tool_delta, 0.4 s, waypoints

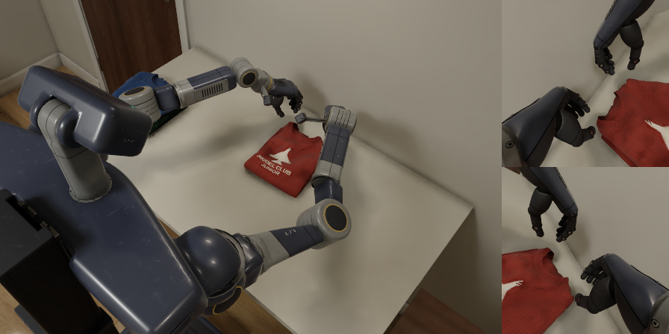R 237 996 971, 3 99 16, 14 -17 98, 30, tips 15 24 124, 21 69 125, 4 69 125, -12 69 122, -28 71 109. L 122 996 1062, 15 99 6, -91 16 -37, 29, tips 15 -25 124, 21 -68 125, 4 -68 125, -13 -69 122, -28 -71 109. Base. Camera 1897, 0 77 64, 100 0 0

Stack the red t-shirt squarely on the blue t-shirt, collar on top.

R508488481496500502499t499500500i500500500m500501500r500500500 L507511480505501499501t500500500i500500500m500500500r500500500l500500500 B500500500
